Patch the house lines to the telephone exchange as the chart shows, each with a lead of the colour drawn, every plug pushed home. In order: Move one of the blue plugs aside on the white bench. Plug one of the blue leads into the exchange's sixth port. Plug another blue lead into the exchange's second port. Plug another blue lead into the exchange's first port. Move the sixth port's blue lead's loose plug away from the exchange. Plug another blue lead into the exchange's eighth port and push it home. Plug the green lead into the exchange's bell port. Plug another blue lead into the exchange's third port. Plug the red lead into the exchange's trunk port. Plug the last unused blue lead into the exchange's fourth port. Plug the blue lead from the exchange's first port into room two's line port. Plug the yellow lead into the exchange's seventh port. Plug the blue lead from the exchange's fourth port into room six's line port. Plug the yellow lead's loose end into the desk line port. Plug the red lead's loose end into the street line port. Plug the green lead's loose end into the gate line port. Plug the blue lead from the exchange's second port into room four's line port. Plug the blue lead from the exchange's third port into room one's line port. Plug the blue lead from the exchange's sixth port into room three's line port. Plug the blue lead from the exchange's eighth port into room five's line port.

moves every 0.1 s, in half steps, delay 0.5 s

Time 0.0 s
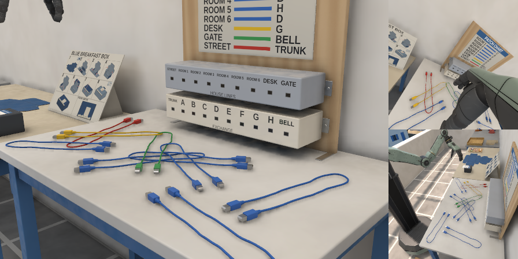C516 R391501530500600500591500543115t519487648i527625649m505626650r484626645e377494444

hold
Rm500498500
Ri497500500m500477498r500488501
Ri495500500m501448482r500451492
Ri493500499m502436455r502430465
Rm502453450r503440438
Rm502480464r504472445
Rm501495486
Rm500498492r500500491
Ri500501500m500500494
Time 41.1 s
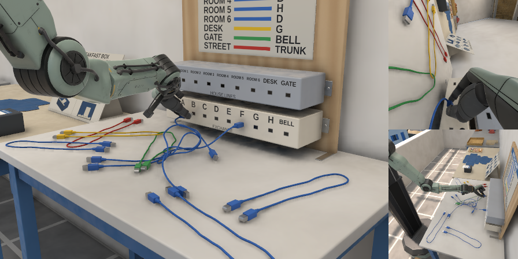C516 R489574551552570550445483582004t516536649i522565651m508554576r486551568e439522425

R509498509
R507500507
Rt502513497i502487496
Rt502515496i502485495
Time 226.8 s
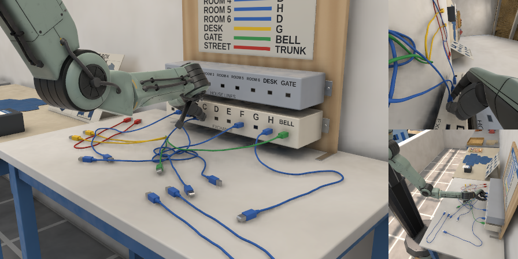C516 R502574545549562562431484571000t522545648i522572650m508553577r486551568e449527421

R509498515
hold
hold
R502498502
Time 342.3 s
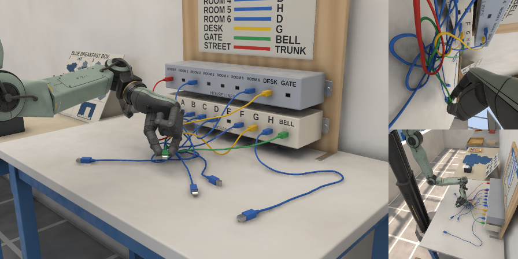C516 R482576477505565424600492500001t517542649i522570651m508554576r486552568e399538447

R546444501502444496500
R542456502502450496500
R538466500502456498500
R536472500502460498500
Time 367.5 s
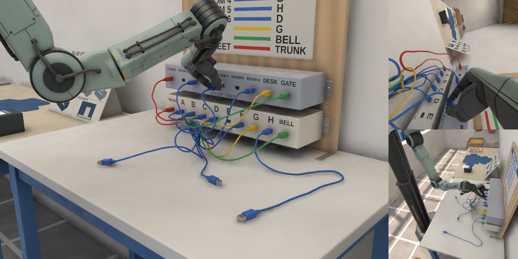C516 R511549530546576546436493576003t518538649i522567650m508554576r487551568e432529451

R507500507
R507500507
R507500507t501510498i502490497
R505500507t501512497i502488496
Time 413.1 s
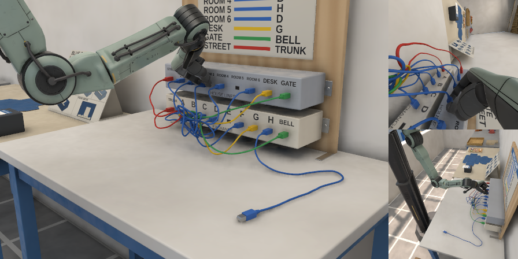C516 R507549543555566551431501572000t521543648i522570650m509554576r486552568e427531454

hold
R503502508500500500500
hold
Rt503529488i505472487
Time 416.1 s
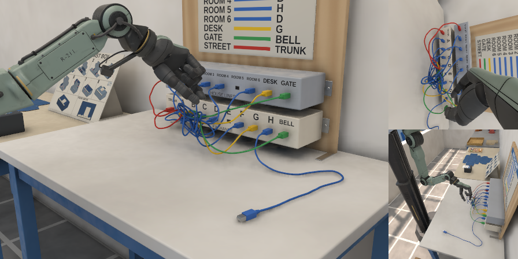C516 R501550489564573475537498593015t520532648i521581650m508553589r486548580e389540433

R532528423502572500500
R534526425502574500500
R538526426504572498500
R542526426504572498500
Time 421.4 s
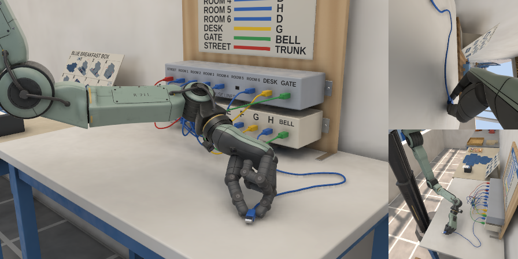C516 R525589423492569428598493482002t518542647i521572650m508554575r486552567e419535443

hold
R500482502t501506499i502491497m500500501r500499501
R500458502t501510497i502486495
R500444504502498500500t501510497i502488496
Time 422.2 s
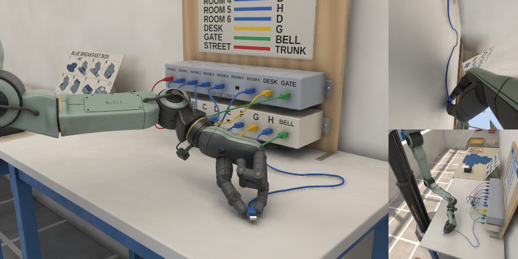C516 R524587423511564424599492507002t518541648i522571649m508554576r486552567e406538438

R492422557509460515500t502510497i502491497
R491420567506454517500t502511497i502489497m500500499
R491422571506452517500t502512497i502488496
R492426576507448515500t502513496i501487495
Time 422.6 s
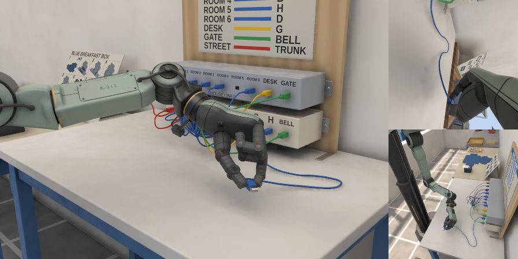C516 R524572427516566427599495516002t517541648i521571649m508554576r486551568e403539437

R494432578509442515500i502486495
R494438580509440513500t503514496
R494446580509440509500
R496456580509438507500
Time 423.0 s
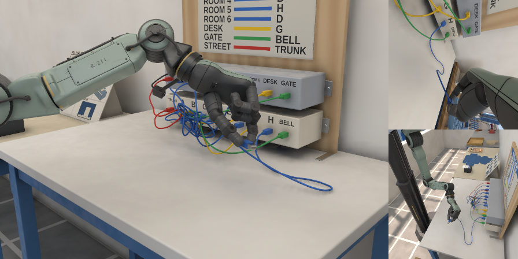C516 R522555442530572438588504548001t517542648i522570649m508554576r486551568e403539438

R496464580510436505500
R496470578510438501500
R496476574510438499500
R494484574510436497500
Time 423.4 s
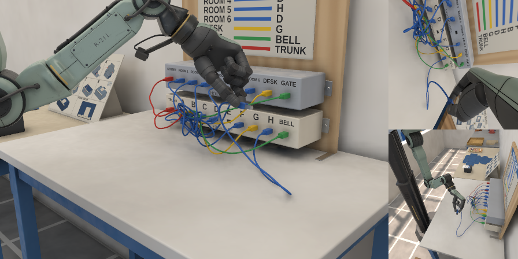C516 R521542461548578459557507582001t517542648i522570649m508554575r486551568e409538439

R495490572511438495500
R495498570513438491500
R495506570513438489500
R493512570515440488500
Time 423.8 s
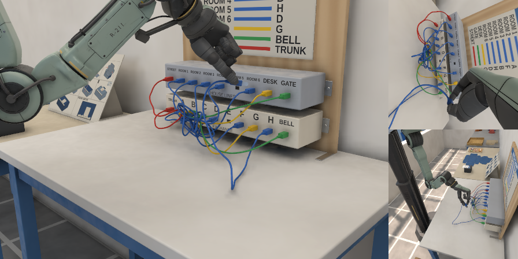C516 R520535477558580486519503598001t517542648i522570649m508554575r486551568e416536440

R493520568516442486500
R498526562515448488500
R502532555515458491500
R512540543511472495500
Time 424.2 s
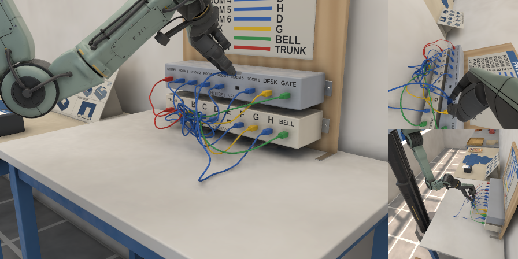C516 R518533494562576521472496596001t517542648i522570649m508554575r486551568e423534440

R517546534504484496500
R518546524502494498500
R514538518
R507522509
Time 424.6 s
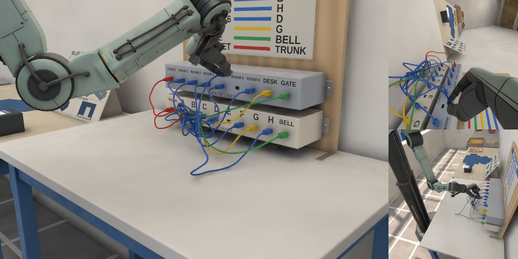C516 R517538512552565556432491573001t517542648i522570649m508554575r486551568e432530443

hold
Rt504512497i501489497r500501499
Rt504507498i501494498
Rt503505499i500495499
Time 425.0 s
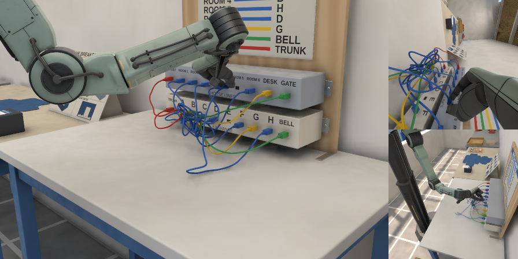C516 R520548518549562561427490568001t517542648i522570649m508554575r486551568e435528445

R502500500498502502500m500500501r500500501
R502500502496504504500r500499501
R500498502496506504500i501494498
R500498502498506502500
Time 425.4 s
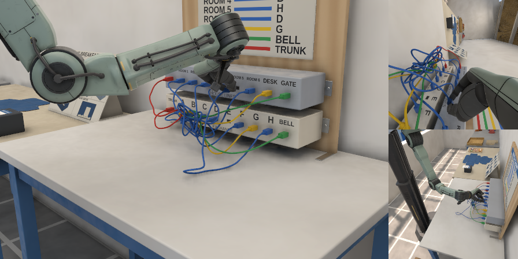C516 R520549518549562561427491568001t517542648i522570650m508554575r486552567e435528445

R500500502498506502500
R498500502496506504500
R500500502496506504500
R500500502498504504500
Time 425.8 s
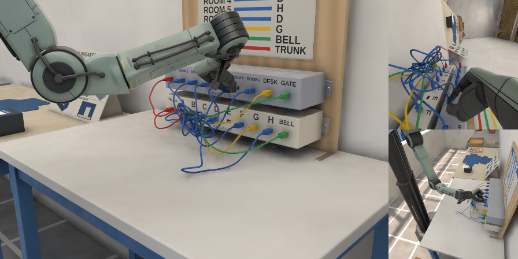C516 R521549518549564559429491570002t518541648i521571650m508554576r486552568e435528445

R500500502498504504500
R500498502498506504500
R500498502498504502500
R500500500
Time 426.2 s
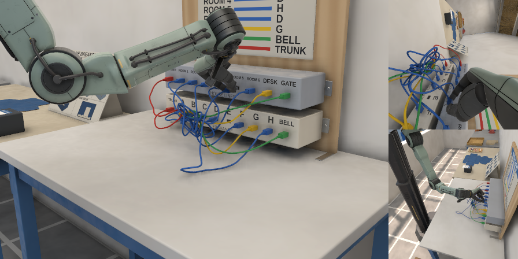C516 R521549518551567554433491573002t518541648i522570650m508554576r486551568e434529445

hold
hold
R500500500500494500500
R502498500500490500500
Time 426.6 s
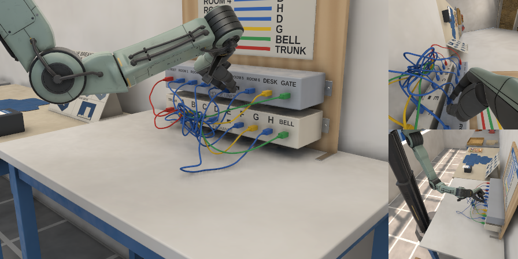C516 R521549519551569551436491576002t518541648i522570650m508554576r486551568e434529446

R506498503500492500500
R507500507
R507500509
R507500507
R507500507t501506498m500500501
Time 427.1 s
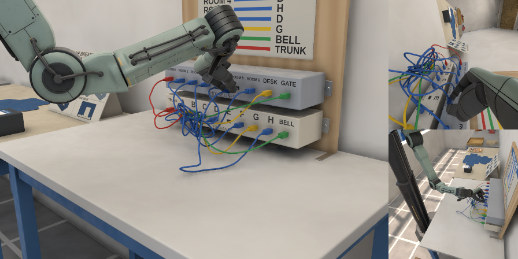C516 R521549519550569553433491574002t518541648i522570650m508554576r486551568e436528446

R507498507t500507498i501494498
R507498507t499508498i501492498
Rt499509498i501490497m500500499
Rt500511497i502488496
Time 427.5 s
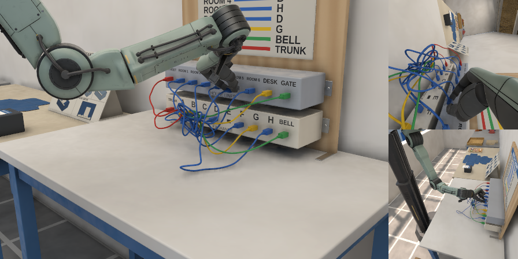C516 R522549520548569554432491572002t518541648i522570650m508554576r486551568e438527447

Rt500508498i502489497r500501499
Rt500510497i502488496
Rt500511497
Rt500512496i501487495
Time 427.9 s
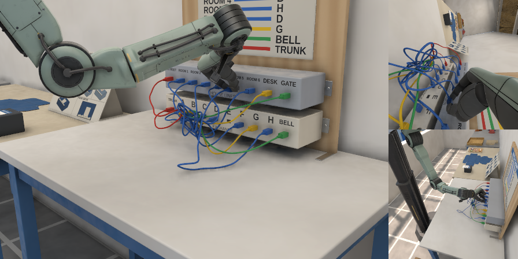C516 R523548521548569554432491572002t519541648i522571650m508554577r486551568e439526448

R502502504t500513496i502486495
R498502500
R493500493
R489500489t501511497i501488496
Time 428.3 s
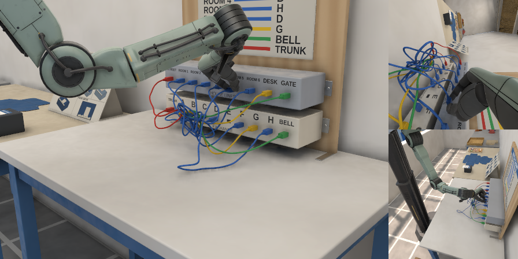C516 R523548521548569554432491573001t519542648i522570650m508554576r486552567e439526448

R487500487t502506499i500493498
R489500489t502505499i500495498
Rr500499501
Rt502506498m500500501
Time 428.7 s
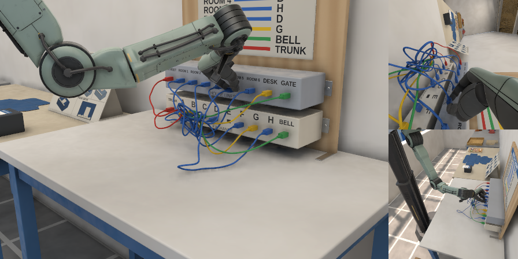C516 R523549521548569554432491573001t517542648i522570650m508554576r486552567e438526447

hold
R500500500
hold
hold
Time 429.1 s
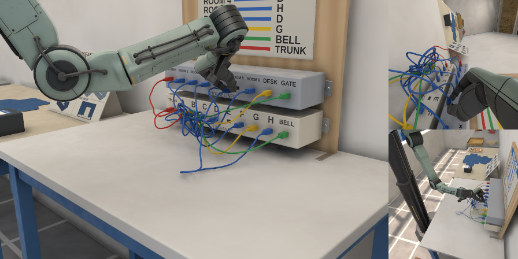C516 R521549519548569554432491573002t516541649i522570650m508554576r486552567e436528446

R502500504500504500500
R503500506500506500500
R503500506500506502500
R503500506502504502500
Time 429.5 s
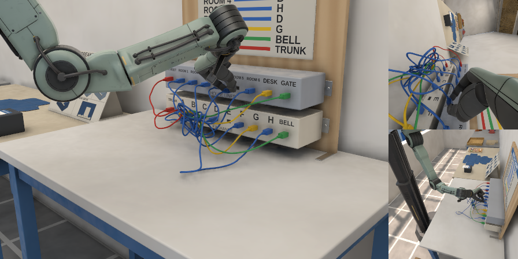C516 R521549519548569554432491573002t517541648i522570649m508554577r486551568e436528446

R503498506502504500500
R505498507
R507500507
R507500509
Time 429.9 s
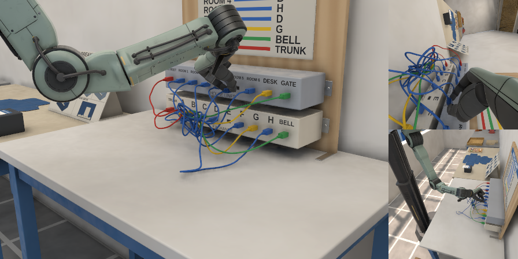C516 R521549519550569552434491574002t517541648i522570649m508554577r486551568e436528446

R507500509
R505500507
Rt502507499i501494499
Rt502509498i501493498
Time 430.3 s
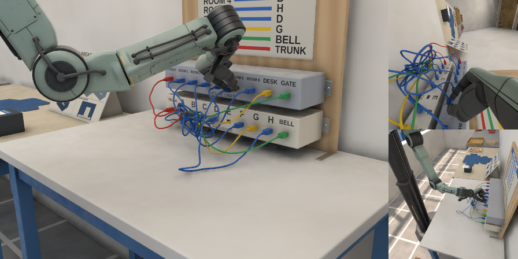C516 R522549520550569552436490576002t517541648i522570649m508554577r486551568e436528447

Rt501510497i501491497m500500499
Rt501511497i501489497
R506502505t502521493i503480493m500500501r500500501
R509502507500498500500t505533486i506469485
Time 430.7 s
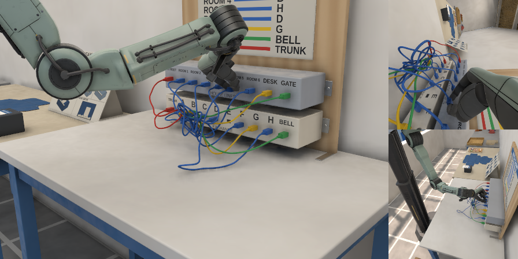C516 R523548522550569552436490576002t517541648i522570649m508554577r486551568e437527448

R511502509t505538483i507465482m500500501
R513502511t506538482i507465481m500500499r500500499
R513502513500498498500
R514504518
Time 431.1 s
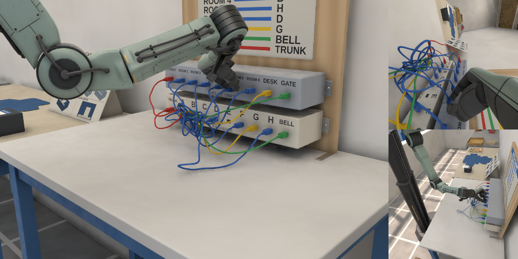C516 R523548522550569552436490576001t518541648i522570649m508554576r486551568e437527448

R518504518500498500500t505537483
R519506514500496500500t506538482i506466482
R511506509
R505502507500502498500
